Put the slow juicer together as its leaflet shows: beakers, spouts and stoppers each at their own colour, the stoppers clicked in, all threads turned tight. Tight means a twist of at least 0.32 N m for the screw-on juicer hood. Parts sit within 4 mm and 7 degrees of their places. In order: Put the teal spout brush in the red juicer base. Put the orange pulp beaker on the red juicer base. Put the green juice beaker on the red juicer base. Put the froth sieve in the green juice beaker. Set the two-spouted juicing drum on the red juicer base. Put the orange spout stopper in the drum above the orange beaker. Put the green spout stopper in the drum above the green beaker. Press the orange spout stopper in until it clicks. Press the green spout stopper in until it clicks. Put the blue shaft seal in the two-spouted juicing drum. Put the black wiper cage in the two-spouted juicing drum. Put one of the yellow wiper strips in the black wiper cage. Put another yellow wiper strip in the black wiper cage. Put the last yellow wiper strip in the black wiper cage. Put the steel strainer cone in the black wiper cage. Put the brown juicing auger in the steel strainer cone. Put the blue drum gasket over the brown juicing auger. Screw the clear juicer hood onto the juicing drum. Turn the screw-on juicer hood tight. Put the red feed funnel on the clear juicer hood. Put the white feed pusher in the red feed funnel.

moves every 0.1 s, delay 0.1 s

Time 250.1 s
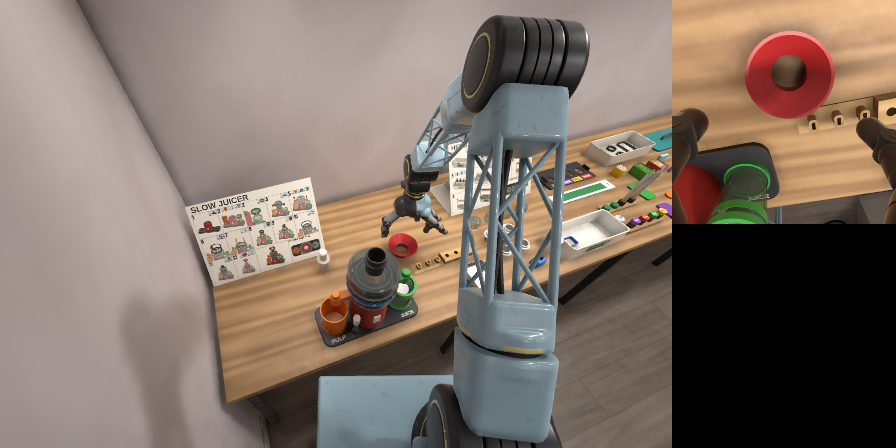C550 R566712424502600500599499513125t500424676i530623659m500573679r470625657e566547359

R504528508501499500500e504521516
R502518503
R500508501
hold
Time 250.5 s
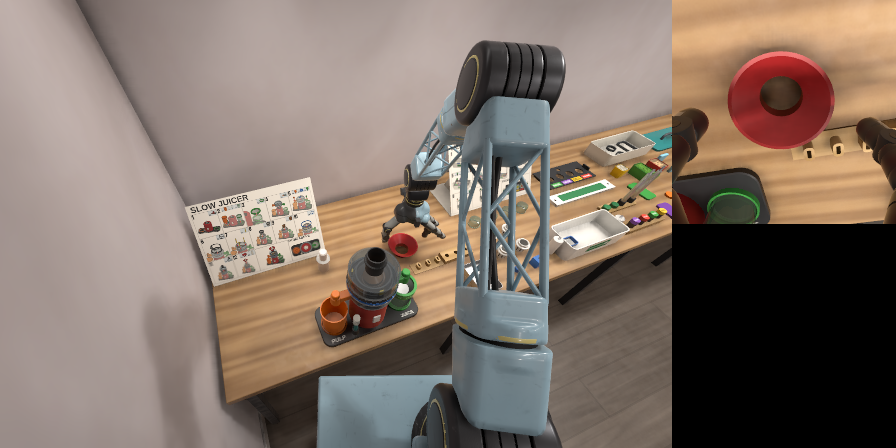C550 R567721426501600500599499514125t500424676i530623659m500573679r470625657e567554364

hold
hold
hold
R500510499
R500521499
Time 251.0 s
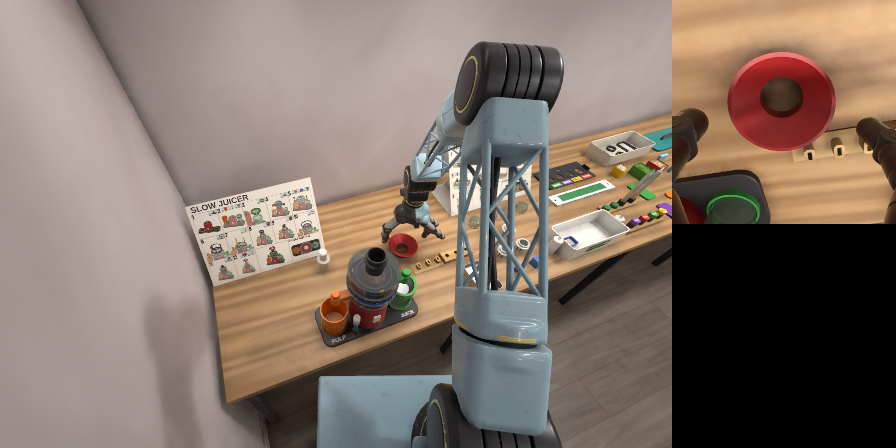C550 R567722426502600501599498514125t500424676i530623659m500573679r470625657e567555365

R499529499
R499530499
R500524499
R500515500
